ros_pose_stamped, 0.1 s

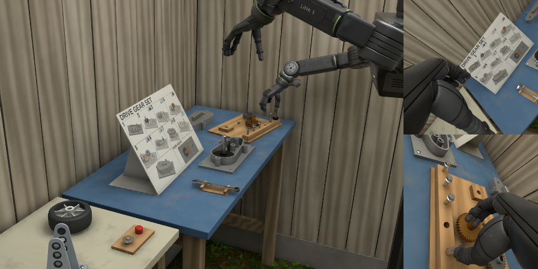R 476 -453 98, 1 1 -100, 87 50 1, 41, tips 12 13 104, 20 66 105, 6 66 105, -8 34 55, -18 33 50. L 512 318 504, 0 0 -100, -90 43 0, 81, tips 13 10 103, 18 -89 104, 3 -90 105, -11 -90 102, -24 -88 86. Base. Camera 357 1631 782, 19 -91 -37, -98 -21 2
right_pose: {position: {x: 0.4756, y: -0.4527, z: 0.0985}, orientation: {x: 0.501, y: 0.865, z: 0.004, w: 0.002}}
right_gripper: {position: 0.0405}
right_thumb: {thumb_x: 0.0124, thumb_y: 0.0129, thumb_z: 0.1038}
right_index: {index_x: 0.0202, index_y: 0.0661, index_z: 0.1051}
right_middle: {middle_x: 0.0055, middle_y: 0.0660, middle_z: 0.1048}
right_ring: {ring_x: -0.0081, ring_y: 0.0338, ring_z: 0.0552}
right_little: {little_x: -0.0176, little_y: 0.0325, little_z: 0.0501}
left_pose: {position: {x: 0.5116, y: 0.3184, z: 0.5039}, orientation: {x: 0.533, y: -0.846, z: 0.001, w: 0.001}}
left_gripper: {position: 0.0806}
left_thumb: {thumb_x: 0.0127, thumb_y: 0.0103, thumb_z: 0.1033}
left_index: {index_x: 0.0177, index_y: -0.0891, index_z: 0.1042}
left_middle: {middle_x: 0.0033, middle_y: -0.0896, middle_z: 0.1052}
left_ring: {ring_x: -0.0105, ring_y: -0.0901, ring_z: 0.1021}
left_little: {little_x: -0.0237, little_y: -0.0879, little_z: 0.0857}
base: {forward: 0.0000, left: 0.0000, turn_left: 0.000}

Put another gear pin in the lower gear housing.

right_pose: {position: {x: 0.4709, y: -0.4669, z: 0.0987}, orientation: {x: 0.500, y: 0.866, z: 0.002, w: 0.000}}
right_gripper: {position: 0.0407}
right_thumb: {thumb_x: 0.0125, thumb_y: 0.0128, thumb_z: 0.1038}
right_index: {index_x: 0.0202, index_y: 0.0662, index_z: 0.1050}
right_little: {little_x: -0.0174, little_y: 0.0325, little_z: 0.0503}
left_pose: {position: {x: 0.5118, y: 0.3188, z: 0.5038}, orientation: {x: 0.533, y: -0.846, z: 0.001, w: 0.001}}
